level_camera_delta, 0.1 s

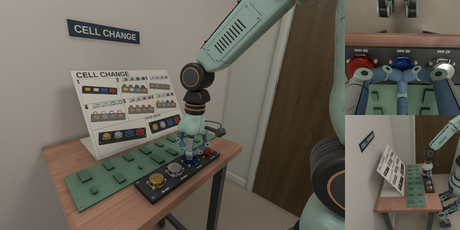R 68 285 445, -1 100 0, -96 -1 -26, 0, tips 0 -8 133, 5 4 133, -7 4 132. Base. Camera 1179, 1 31 95, 100 -3 0

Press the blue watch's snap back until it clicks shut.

R501513499500500500500t500502499i496498498m503499498 B500500500
